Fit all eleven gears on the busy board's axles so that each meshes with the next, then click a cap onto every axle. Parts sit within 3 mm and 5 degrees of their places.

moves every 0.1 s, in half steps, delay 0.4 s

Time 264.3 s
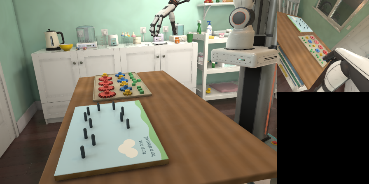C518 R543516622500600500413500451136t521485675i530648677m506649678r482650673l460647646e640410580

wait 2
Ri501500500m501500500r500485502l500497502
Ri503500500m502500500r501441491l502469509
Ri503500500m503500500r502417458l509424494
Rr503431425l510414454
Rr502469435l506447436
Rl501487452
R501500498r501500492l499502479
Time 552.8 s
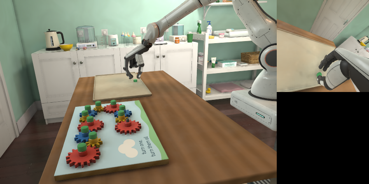C518 R488573559501600500407501538027t521543676i534590678m509591678r486557594l469555585e600466501

R502496496
hold
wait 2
R504512504
R506524508
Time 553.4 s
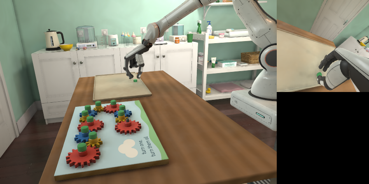C518 R488572559500600500407500538026t521543676i534590678m509591678r486557594l469555585e600465501

R506524506
R502514502
R502508500
R502504500
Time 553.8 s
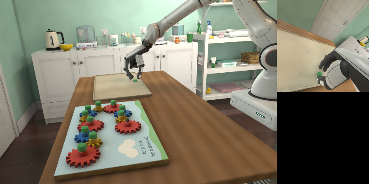C518 R489575560501600500407500538026t521543676i534590678m509590678r486557594l469555585e599466502

hold
hold
Rt500503501i500494500m500494500
hold
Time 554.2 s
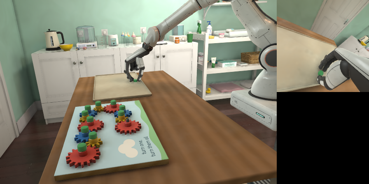C518 R489578560500600500407500538026t521543676i534589678m509590678r486557594l469555585e599467502

Rt500504500i499493499m500494499
Rt500506500i499493500m500494500
R502504500t500506500m500495500
Rt500502499i500500499m500500499
Rt500506497i500499498m500499498r500501498l501501499
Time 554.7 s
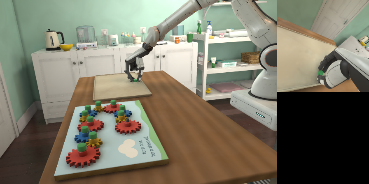C518 R489577560500600500407500538018t521545677i534584678m509585678r486557594l469555585e599467502

Rt501510497i499497498m500497498r500500496l501501496
R502494498t501511497i499496499m500496498r500500496
R502476498r500500496l501501496
R502452490i499495498m500495498r500500496l501501496
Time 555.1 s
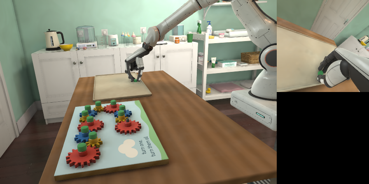C518 R489578560500600500407500538016t521545677i534582678m509583678r486557593l470555584e599467502

R501430474500496502500r500500496
R500430448500492500500r500501496l500501497
R498444418500490500500r499501496l500501497
R497464398500488500500
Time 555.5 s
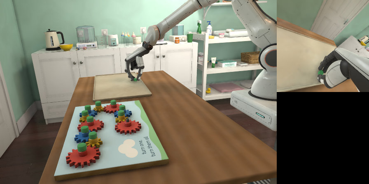C518 R489573559500600500407500538014t522547676i534582678m509583677r486557588l470557579e601465501

R499478390500486498500r499501496l500501497
R499490392498486498500
R499496390498486500500
R499500390498484500500r500502499l500501499
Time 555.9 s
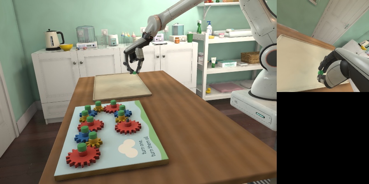C518 R488561543499600501405499531014t522547676i534582677m509583678r486558583l470558575e607460493

R499500390498484498500
R499498390498484498500
R499498390498484500500r500502499
R497498390498484500500
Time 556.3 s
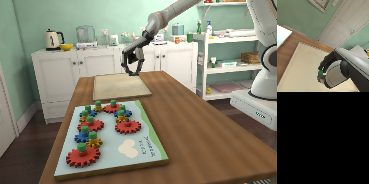C518 R487560519499600501402499520014t522547676i534582677m509583678r486559580l469559573e611457485

R499500390498484500500
R499500390498484500500
R499498390496482500500
R497498392496482500500
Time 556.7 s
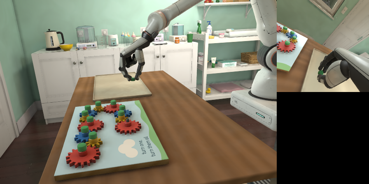C518 R486560495500600501400500509014t522547676i534582677m509583678r486561580l469560572e613455480

R497498390498484500500
R499498392498484500500
R499498392498484500500
R499498392498484500500
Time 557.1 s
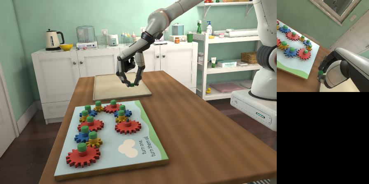C518 R486560471500600501400500496014t522547676i534582677m509583678r486561579l469560572e613455475

R499500390496486500500
R497498392496486500500
R497498392498486500500
R497498392498486500500
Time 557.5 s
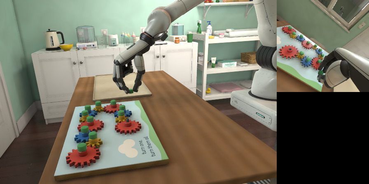C518 R485560447500600501401500484014t522547676i534582677m509583678r486561579l469560572e611456470

R499500394498486500500
R500502406498488502500
R500506420496492502500
R499512446496494500500
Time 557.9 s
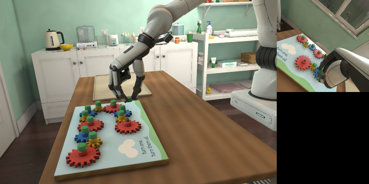C518 R484560423501600501404501474014t522547676i534582677m509583678r486561579l469560572e607458463

R499516472498496500500
R500512492
R502504500
R502498502
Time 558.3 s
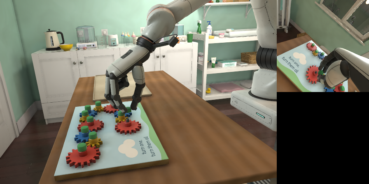C518 R483562406500600501406501467014t522547676i534582677m509583678r486561579l469560572e603461458

hold
hold
hold
hold
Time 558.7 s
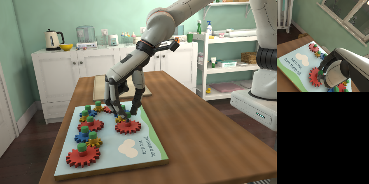C518 R483564404500600500406500466014t522547676i534582677m509583678r486561579l469560572e602462457

R500498504
R500498506
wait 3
R502506502
R502512502
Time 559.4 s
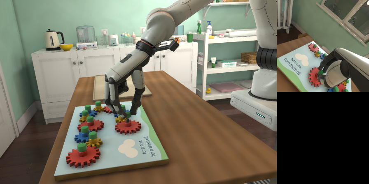C518 R483564405500600500406500466014t522547676i534582677m509583678r486561579l469560572e602462457

R502516502
R502512502
R502512502
R500514502
R500514502
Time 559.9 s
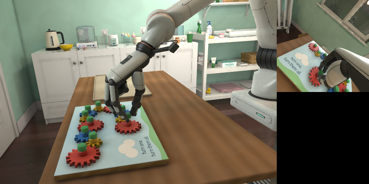C518 R483566405500600500406500466014t522547676i534582677m509583678r486561579l469560572e601462457

R502512502
Rt500510498i500497500
hold
hold
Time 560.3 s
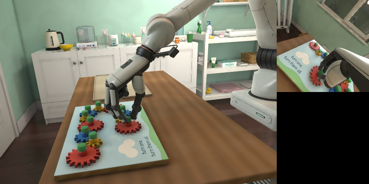C518 R483568405500600500406500466014t522547676i533581677m509582677r486561579l469560572e600463456

hold
Rt500514496i499495498m499495498r499500500l501499501
R502510500t502525491i498490496m499489495r500499502
R502514500t503536486i497485494m499484493r500499501
R502518502t503536485
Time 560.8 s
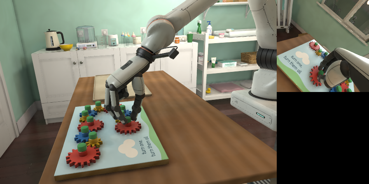C518 R483569405500600500406500466013t521547677i534581678m509582677r486561579l469560572e600463456

Rr499501499l500500499
Rt504536486i496485494
R500510500
R500502500
R502496502
